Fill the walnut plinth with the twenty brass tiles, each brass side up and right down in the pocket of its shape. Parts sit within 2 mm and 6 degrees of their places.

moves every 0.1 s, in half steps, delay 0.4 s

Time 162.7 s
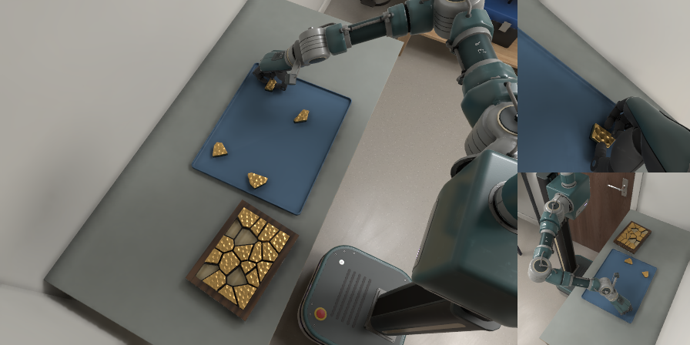C565 R509726424500600500410500544010t518529606i518565608m506543574r490540566l479539559e608647412

hold
Rt500505498i501495498m500500497r500500497l500500497
Rt500505498i501493498m500500497r500500497
R500496498i501493497m500500497l501501498
R500492498t500506498i501492497m500500497r500500497l501501498
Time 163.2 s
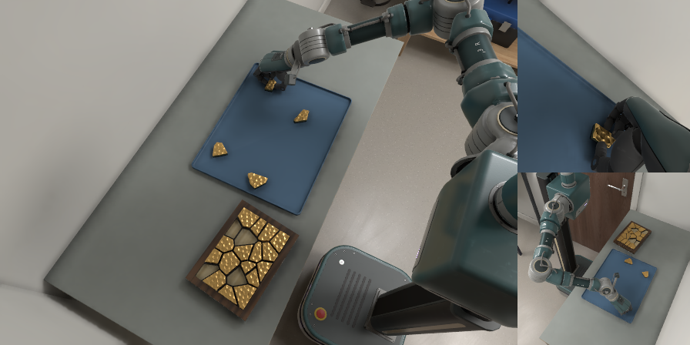C565 R509726423500600500410500543010t518529606i518564607m506543572r490540564l479539558e608647412

R500484498
R500478494t501509496i502490496m500500497r500501498l500500498
R499470484
R495466472t501510495i502489495m500500497r500501498l500501498
R490462452500502500500
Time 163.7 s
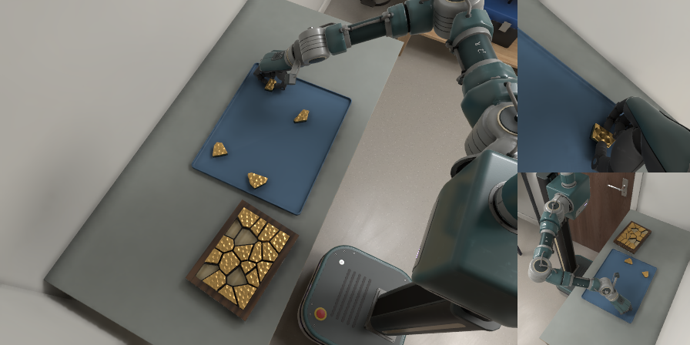C565 R509725424500600500410500544009t518529607i518563608m506543567r490540560l479540554e608646412

R485464429
R478468403500504500500m500501499r500501498l500501499
R475474385500504500500e460500500
R471486373500504500500e446502500
R470492369500504500500e432506497
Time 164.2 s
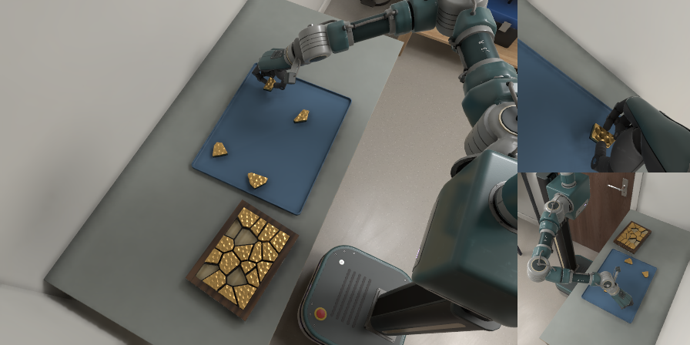C565 R507717415500600499410500544009t518529607i518563608m506543564r490541558l479541552e608645412

R472500367500504500500e418516490
R472500367500504500500e411514486
R472500367500504500500
R472498369500504498500
R472498369500504498500e390518459
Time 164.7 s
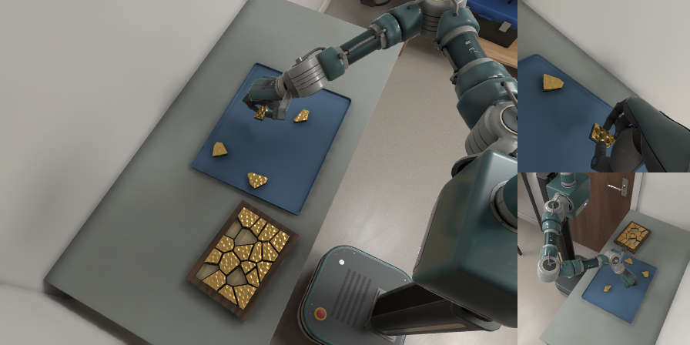C565 R501714387500600499412500547010t518529607i518563608m506544563r490542556l478542551e597646412

R472500367500504500500e388518449
R472500367500504500500e389520437
R472500369500506500500e393526427
R472500371e399522420
R473502377500504500500e410520416
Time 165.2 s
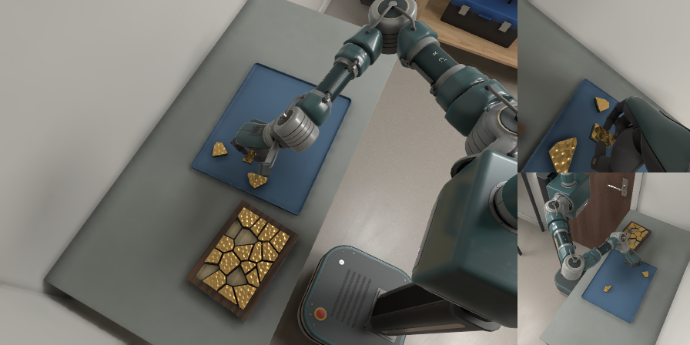C565 R493714351501600500414501551010t518529607i518563608m506544563r490542556l478542551e566651402

R479504395500504500500e427518421
R484508415e447518434
R489510441e466514452
R492510462e479510469
R497508482
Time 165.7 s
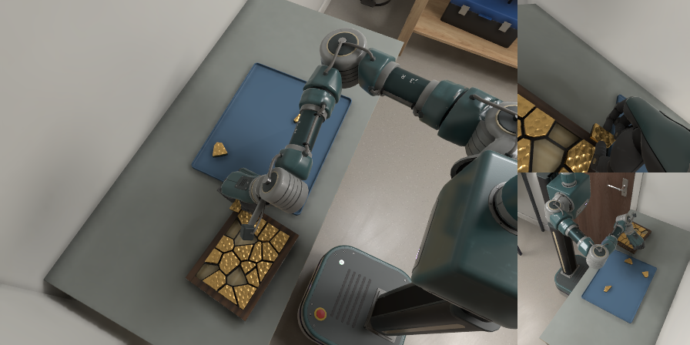C565 R486715320501600500416501554010t518529607i518563608m506544563r490542556l478542551e541656381

R500502492
hold
hold
R502506500
R502514500
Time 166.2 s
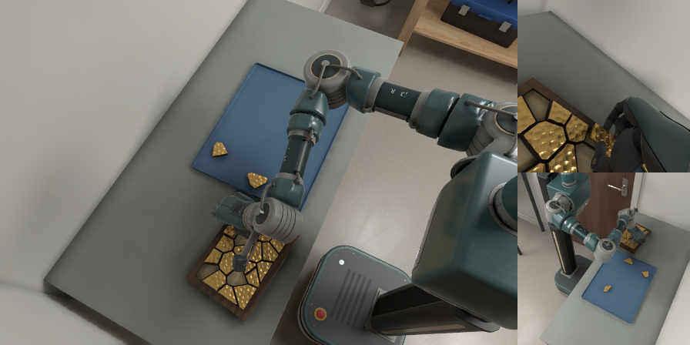C565 R484717311501600500416501555010t518529607i518563608m506544563r490542556l478542551e536659374

R502518500t499510495m500501499r499501500
R502514500
R502512498
R500510498
R500508496
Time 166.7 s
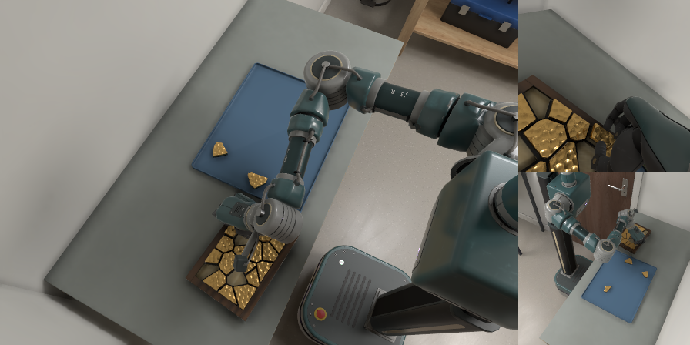C565 R484719312501600500416501555010t518529607i518563608m506545563r490542556l478542551e537660374

R500506496
R502504498
hold
hold
hold
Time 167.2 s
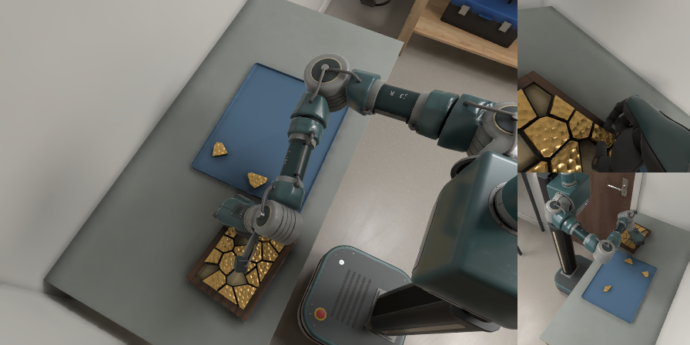C565 R484722311501600500416501555010t517529607i518563608m506545562r490543556l478542551e537661374

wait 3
R502502498
hold
hold
R502500500t500505498i501494498
R502496500t500500501i500499500
R502488498t500499500i500501500
R500482500t500498500i500502500
R498476508500504500500t500497500i500503500
R495474522500510500500t500498499i500504499m500499505r500499502l501498502e503482512
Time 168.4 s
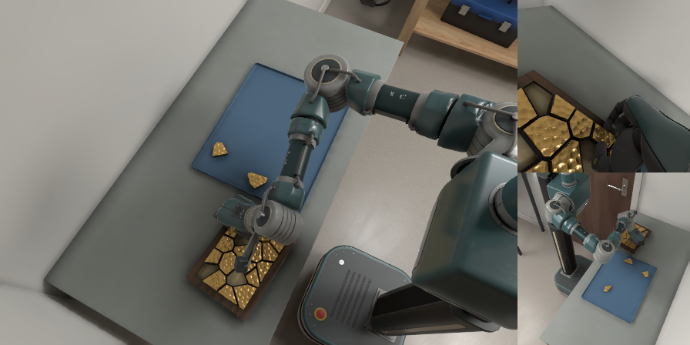C565 R484722312501600500416501555010t517529607i518563609m506545562r490543556l478542551e537662374

R492482542500518500500i500502499m500498507r500498506l500499503e511484522
R487492564500524500500t500499499i500502499m500499508r500500505l501498506e519490529
R482500589500532500500t499493501i499507500m500500506r500500503l500499504e526494535
R477498607500540500500t498491501i498510500m500500505r500500502l500500503
R477500619500546500500r500500502l500500502
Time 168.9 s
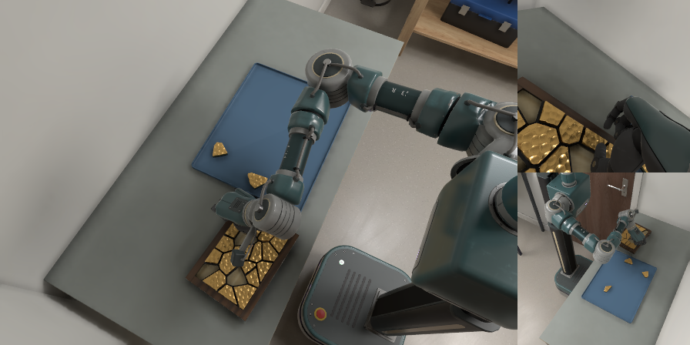C565 R483717316501600500420501560014t517526606i518567608m506544567r490541559l478540553e538658376

R477502621502548500500r500500502
R475504621502546500500i500501500r500500502
R475506613502542500500t501499500l501500501e515494517
R480512599502538500500
R485516577502530502500r500499501
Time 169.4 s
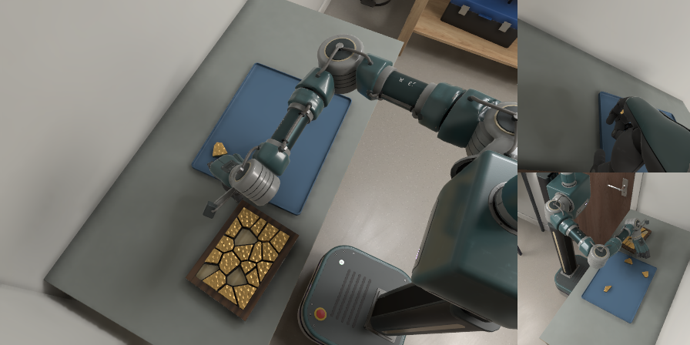C565 R477717344501600499445501584028t515518607i516577608m506543574r490541564l478539558e545658385

R490524554500522502500
R495524534500514500500t500500499r500499501
R497518514502506500500
hold
hold
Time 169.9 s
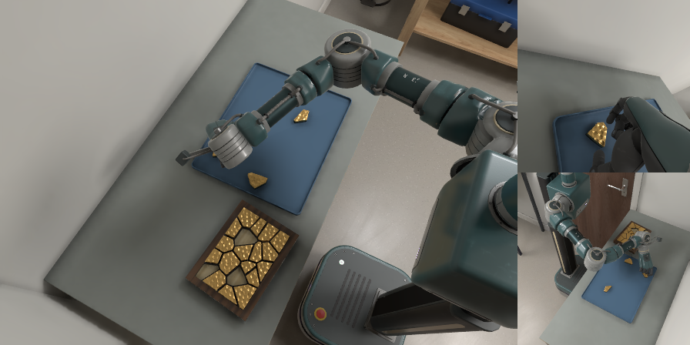C565 R472721367500600499473501596029t516517607i516577608m506543574r490541565l479539559e548659388

R502498498500500500500
R502500498
R502510498
R500520496500498500500t500503500i500497500
R500518496t500505500i500495500
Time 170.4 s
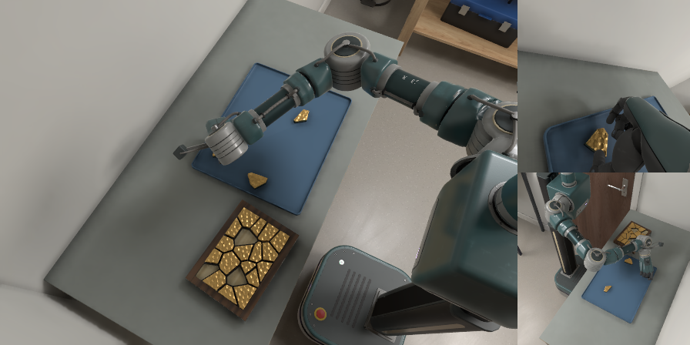C565 R472723369500600500475500597028t516517607i516577608m506543574r490540566l479539559e548660387

Ri501495500
Rt501503500i501495500
Rt500497500i500499500
R502500498t500502499i500496498m500500499r500500499
Rt500507498i501492497m500500497r500500497l500500497
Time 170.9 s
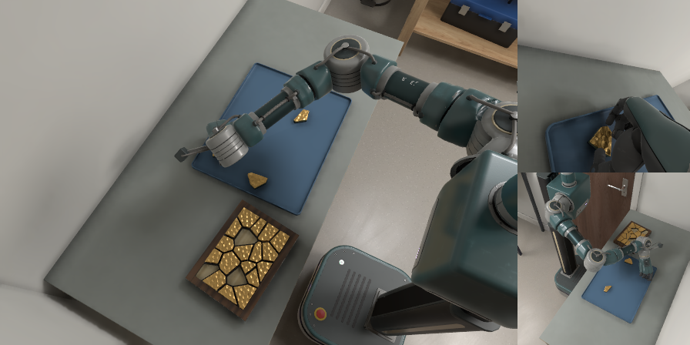C565 R472726369501600499475501597022t516521607i517573608m506543574r490540566l479539559e548662387

Rt501511497i502490496
Rm500500497r500500497
Rt500508498i501492498m500500497r500500497l501501498
R500496498t500505498i500494498m500500497l501501498
R500492498m500500497r500500497l501501498
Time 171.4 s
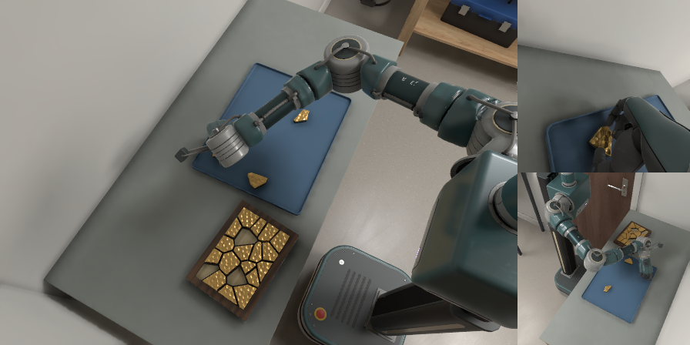C565 R472726369500600499475501597022t517520607i517571607m506543572r490540564l479540557e548662387

R500486498m500500497l500500498
R502478494m500500497r500501497l500500498
R503470486500494500500i501493498m500500497l500500498
R503466472500486500500r500501498l500501498
R508464450500472500500t500506498i501492497m500501498r500501498e498476506
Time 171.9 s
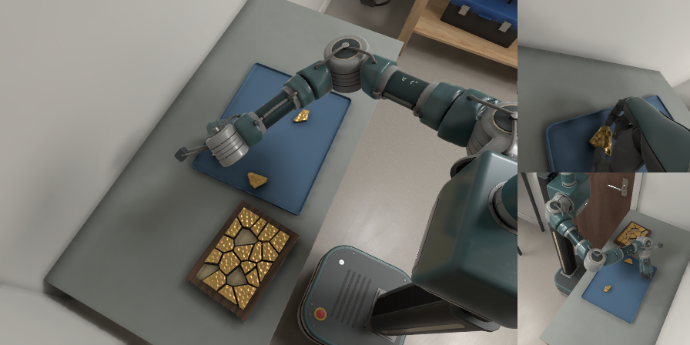C565 R472725369501600499475501597022t517521607i517572608m506544567r490540560l479541554e548661387

R511466426500460500500t500507498i501491497
R514470403500444500500t501509497i502490496m500501499r500501499
R517480383500432500500t500510497i502489496r499502499
R520488371500426500500t500511496i502488495e490490494
R520496365500422500500t501512496i502487495e485492487
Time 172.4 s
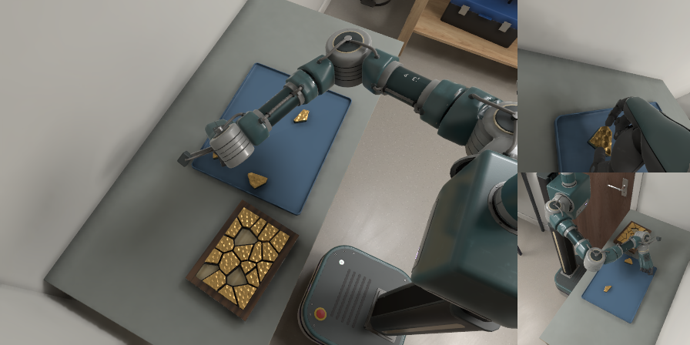C565 R473717360500600499458501591023t517521607i517572608m506544563r490541556l478541551e548657389

R520498365500422500500t501512496e481494483
R522500365500422500500e479500479
R520500365498422500500e475496475
R520500365498422500500e471496469
R520500369498422500500e470496465
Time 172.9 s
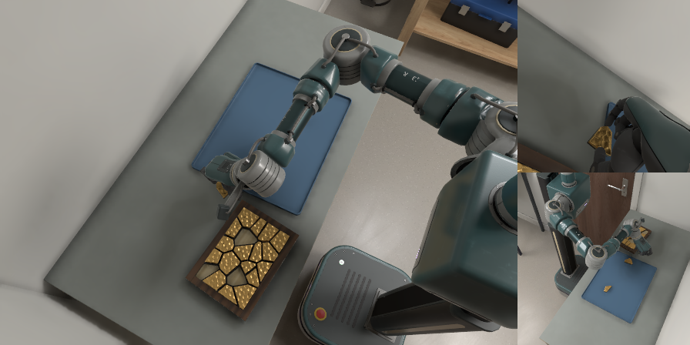C565 R478715329501600500412501547023t517521607i517572608m506545563r490543556l478542551e545655386

R519502375500426500500e468498461
R517504393500438500500e470498461
R512506412498450500500e475496467
R509508440498464500500
R506510462498478500500
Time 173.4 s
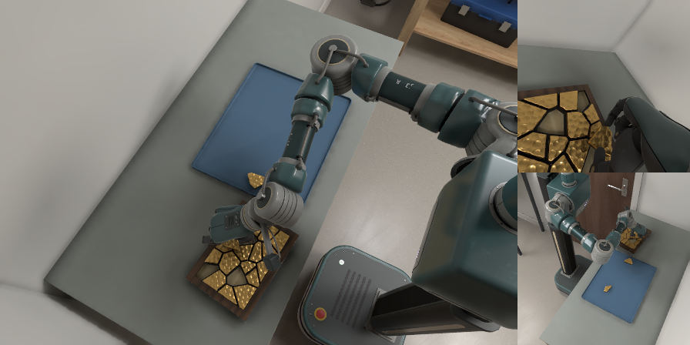C565 R483715296501600500402501481023t517521607i517571608m506545563r489543556l478542551e537653377

R505506480500490500500
hold
R500500498500500500500
hold
hold
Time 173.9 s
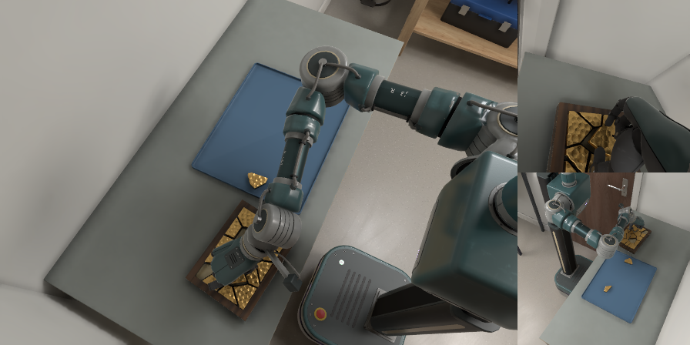C565 R486717282501600500411501454023t517521607i517571608m506545563r489543556l478542551e533653371

R502506500
R502512500
R502516500
R500514500
R500510500
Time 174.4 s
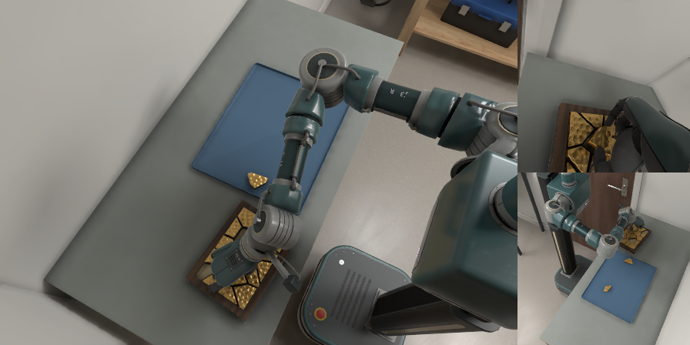C565 R485717282501600500411501454023t517521607i517571608m506545563r489543556l478542551e533654371

R500506498
hold
hold
hold
R502498498t501509497i502490496
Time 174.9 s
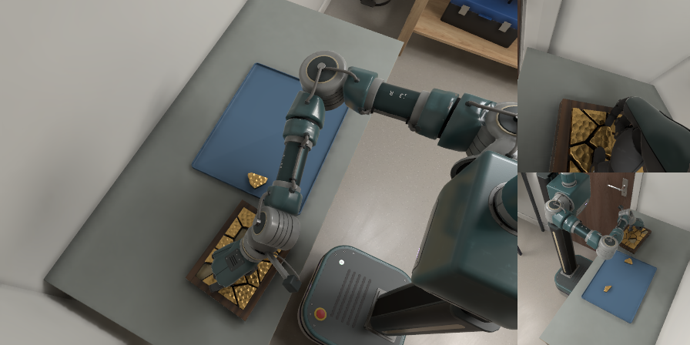C565 R485720282501600500411501454023t517521607i517571608m506545563r489543556l478542551e533656371

R502496498t500503499i500497499
R502488498t500499500i500501500
R502482500t500498500
R504476510500496500500t500497500i500502500
R505478524500492500500i499504500m500499504r500498504l500499502
R510486546500484500500m500498507l501498505
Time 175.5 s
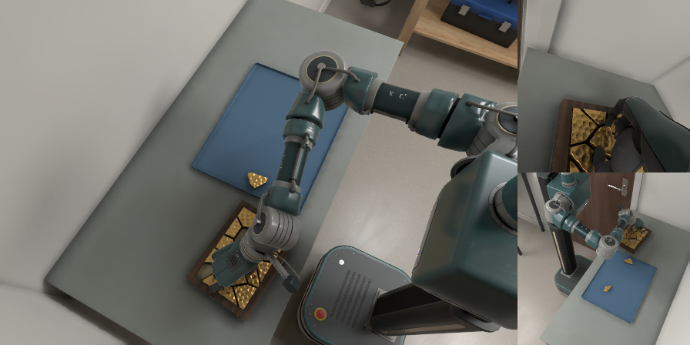C565 R485720282501600500411501454023t517521607i517572608m506545563r489543556l478542551e533655371

R517496569500476500500m500498507r500498507l500499504e543470564
R522500597500466500500m500500506
R527498615500460500500m500501504r500500503l500500502
R527500621500458500500m500501503r500500502
R527500619500460500500r500500502l501500502
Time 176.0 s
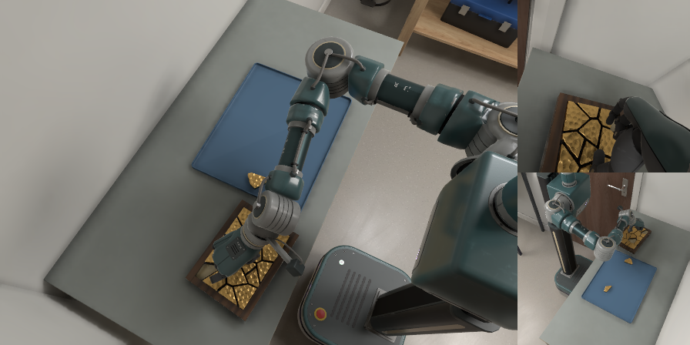C565 R487716291501600500416501445027t517518607i516576608m506543569r490541561l478540555e539650380

R525504615500460500500r500500502
R525508613500460498500l501500502
R524512603500462498500
R522514589500466500500
R517522569500472500500l500499501
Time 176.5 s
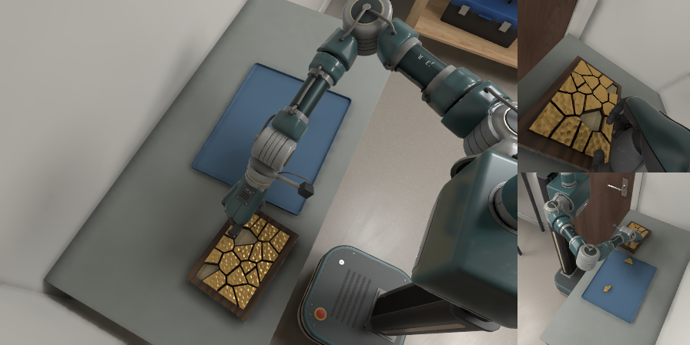C565 R493715321500600499440499420027t517518607i516576608m506544574r490540565l478540558e559641399

R512532547502480500500
R507530524502488500500
R504516508
hold
hold
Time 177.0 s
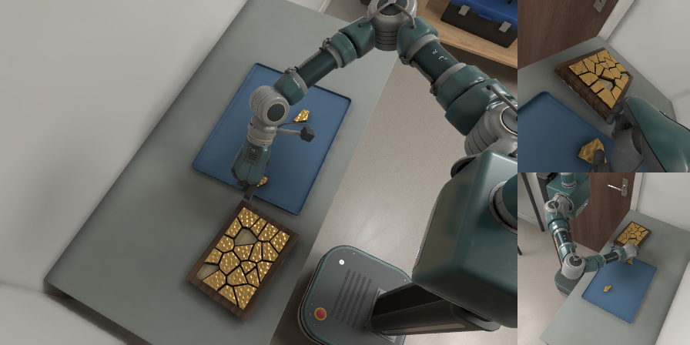C565 R498720343500600499462499407027t517518607i516576608m506544574r490541566l478539560e571649405

hold
hold
hold
R500498496
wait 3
R500512498e494498498
R500522498t500503500i501497500e492506496
R500520498t500506500i501495500
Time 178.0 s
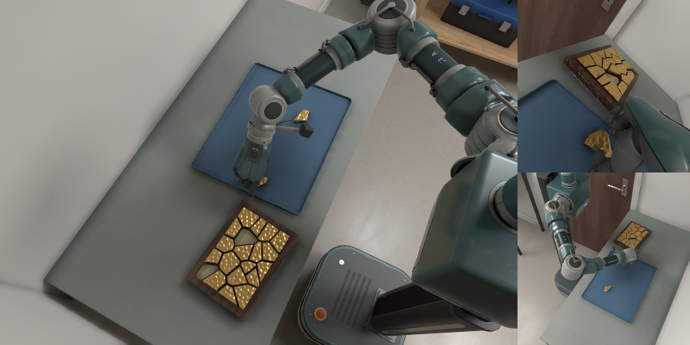C565 R498722344500600499464499407027t517518607i516576608m506544574r490541566l478539560e572650405

Ri500495500
R500502498i500495500
Rt500497499i500499499
Rt500502499i501495498m500500499r500500499l501500499
Rt500509497i501490496m500500497r500500497l501500497
Rt500513496i502487495
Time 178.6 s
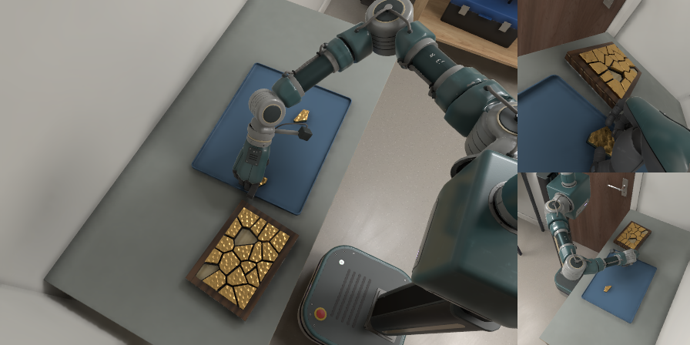C565 R498726344500600499464499407021t517522607i517571608m506544574r490541566l478539560e571651404

Rm500500497r500500497l501500497
Rt501510497i502489496m500500497r500500497l501501497
R502496496t500506498i501492498m500500497
R502492496m500500497r500500497l500500498
R500486498m500500497l500500498
